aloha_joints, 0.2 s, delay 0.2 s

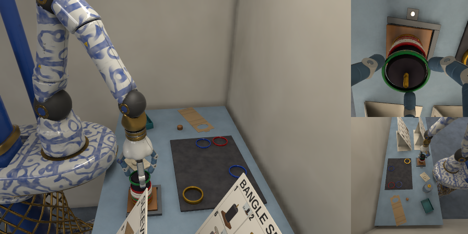R joints 22 13 -8 137 3 30 -10, 330 -151 121, 1 -1 -100, 93 -38 1, 64, tips 0 -45 147, 32 18 147, -33 19 147. Torso joints 532. Base. Camera 395 -754 673, 7 86 -50, 100 -9 -2
[0.378, 0.225, -0.139, 2.383, 0.058, 0.526, -0.177, 0.45, 0.000, -0.045, 0.147, 0.032, 0.018, 0.147, -0.033, 0.019, 0.147, 0.532, 0.000, 0.000, 0.000]

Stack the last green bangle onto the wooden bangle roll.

[0.390, 0.295, -0.127, 2.395, 0.082, 0.445, -0.198, 0.34, 0.000, -0.043, 0.147, 0.029, 0.017, 0.146, -0.031, 0.018, 0.146, 0.532, 0.000, 0.000, 0.000]
